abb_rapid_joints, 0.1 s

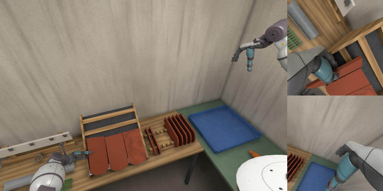R joints 122 52 -68 81 -101 98 -154, 723 -380 763, 0 0 -100, 100 0 0, 119, tips 21 -14 152, 30 130 154, 6 130 155. L joints 92 82 -109 65 144 -54 51, 609 713 198, 33 -88 -36, -32 -46 83, 7, tips 22 -40 153, 32 -66 154, 7 -68 154. Torso joints 555. Base. Camera -30 324 1182, 79 -7 -61, -13 -99 -5
T_ROB_R: MoveAbsJ [121.5,51.7,-68.0,80.8,-101.1,97.8,-153.6], vmax, fine, tool0;
T_ROB_R: g_MoveTo 119.0;
T_ROB_R: Set_thumb [21.3,-13.6,151.9];
T_ROB_R: Set_index [30.0,129.6,153.6];
T_ROB_R: Set_middle [5.7,130.3,154.5];
T_ROB_L: MoveAbsJ [92.0,82.5,-108.6,65.2,143.8,-54.0,51.0], vmax, fine, tool0;
T_ROB_L: g_MoveTo 6.9;
T_ROB_L: Set_thumb [22.2,-39.8,153.2];
T_ROB_L: Set_index [31.7,-66.4,154.1];
T_ROB_L: Set_middle [6.9,-67.8,154.3];
Set_torso [554.6];
Set_base [0.0,0.0,0.0];

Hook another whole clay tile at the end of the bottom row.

T_ROB_R: MoveAbsJ [121.4,51.7,-68.1,80.6,-101.1,97.7,-153.7], vmax, fine, tool0;
T_ROB_L: MoveAbsJ [91.1,81.8,-108.8,64.8,142.3,-51.1,51.3], vmax, fine, tool0;
T_ROB_L: g_MoveTo 0.0;
T_ROB_L: Set_thumb [26.9,-68.7,142.2];
T_ROB_L: Set_index [28.8,-49.7,146.7];
T_ROB_L: Set_middle [6.7,-55.6,148.1];
